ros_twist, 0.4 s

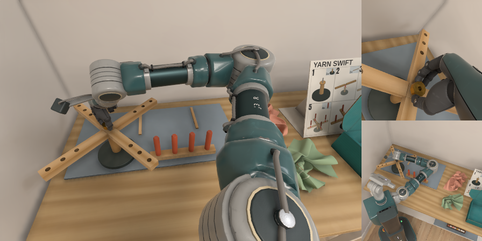R 508 -292 163, 1 -1 -100, 96 -29 1, 22, tips 15 28 124, 24 65 125, 6 65 125, -10 43 55, -22 41 51. Base. Head -58 43. Camera 95 -74 556, 39 -62 -69, -85 -53 0

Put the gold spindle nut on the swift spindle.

twist: {linear: {x: 0.001, y: 0.001, z: -0.003}, angular: {x: 0.00, y: -0.01, z: -1.95}}
gripper: {position: 0.007}
thumb: {thumb_x: -0.003, thumb_y: 0.000, thumb_z: 0.003}
index: {index_x: 0.000, index_y: 0.000, index_z: 0.000}
middle: {middle_x: 0.001, middle_y: 0.002, middle_z: 0.003}
ring: {ring_x: 0.000, ring_y: 0.000, ring_z: 0.000}
little: {little_x: 0.000, little_y: 0.000, little_z: 0.000}
cmd_vel: {linear: {x: 0.000, y: 0.000}, angular: {z: 0.000}}
head: {pan: 0.00, tilt: 0.00}
